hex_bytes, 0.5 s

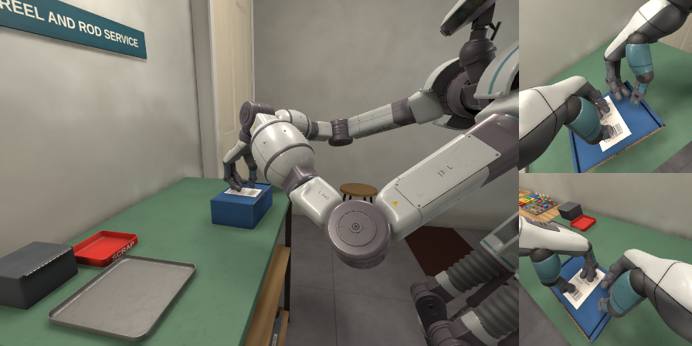R -51 280 951, 31 82 -49, -95 28 -12, 19, tips 21 36 153, 30 80 155, 6 72 152. L -52 279 872, 24 97 4, 90 -20 -39, 28, tips 21 -36 153, 31 -88 156, 6 -82 156. Base. Camera 1211, 0 27 96, 100 1 0

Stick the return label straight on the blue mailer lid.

800800800800800800C348008008008008008007ED8548117EBA1188A800800800CE18008008007FA8247F57F480A7F9800800800
